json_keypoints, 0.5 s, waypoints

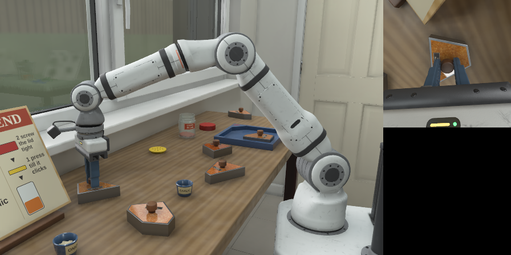R 642 211 46, 1 0 -100, 76 -65 1, 23. Base. Camera 166 983 415, 25 -93 -25, -96 -26 1
{"arm": {"points": [641.0, 211.5, 165.8, 625.6, 225.0, 45.6, 658.3, 197.4, 45.9]}, "base": [0.0, 0.0, 0.000]}

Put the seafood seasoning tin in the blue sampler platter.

{"arm": {"points": [619.8, 176.2, 232.8, 607.9, 185.9, 112.7, 632.5, 165.6, 112.8]}}
